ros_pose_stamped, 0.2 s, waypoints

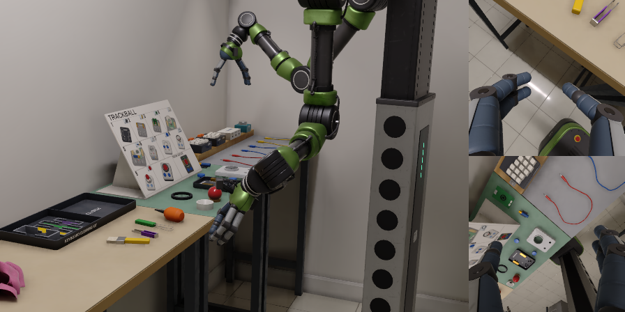R 623 -258 1131, -1 0 -100, -59 -81 0, 126, tips 0 -75 146, 12 74 147, -12 74 147. L 211 553 837, 44 37 -82, 64 -77 0, 44, tips 0 31 145, 12 -30 147, -12 -30 146. Base. Camera -529 1839 1379, 46 -86 -22, -88 -48 2
right_pose: {position: {x: 0.6227, y: -0.2579, z: 1.1314}, orientation: {x: -0.950, y: 0.312, z: 0.003, w: 0.001}}
right_gripper: {position: 0.1261}
right_thumb: {thumb_x: 0.0000, thumb_y: -0.0749, thumb_z: 0.1456}
right_index: {index_x: 0.0115, index_y: 0.0737, index_z: 0.1467}
right_middle: {middle_x: -0.0115, middle_y: 0.0737, middle_z: 0.1467}
left_pose: {position: {x: 0.2111, y: 0.5527, z: 0.8366}, orientation: {x: -0.897, y: -0.326, z: -0.281, w: 0.102}}
left_gripper: {position: 0.0441}
left_thumb: {thumb_x: 0.0000, thumb_y: 0.0311, thumb_z: 0.1455}
left_index: {index_x: 0.0115, index_y: -0.0303, index_z: 0.1467}
left_middle: {middle_x: -0.0115, middle_y: -0.0300, middle_z: 0.1463}
base: {forward: 0.0000, left: 0.0000, turn_left: 0.000}

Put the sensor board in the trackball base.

right_pose: {position: {x: 0.6234, y: -0.2584, z: 1.0852}, orientation: {x: -0.951, y: 0.309, z: 0.001, w: 0.005}}
right_index: {index_x: 0.0115, index_y: 0.0736, index_z: 0.1468}
right_middle: {middle_x: -0.0115, middle_y: 0.0736, middle_z: 0.1468}
left_pose: {position: {x: 0.2111, y: 0.5520, z: 0.7901}, orientation: {x: -0.897, y: -0.326, z: -0.281, w: 0.102}}
left_gripper: {position: 0.0444}
left_thumb: {thumb_x: 0.0000, thumb_y: 0.0307, thumb_z: 0.1455}
left_index: {index_x: 0.0115, index_y: -0.0304, index_z: 0.1466}
left_middle: {middle_x: -0.0115, middle_y: -0.0301, middle_z: 0.1463}
base: {forward: 0.0005, left: -0.0004, turn_left: 0.000}
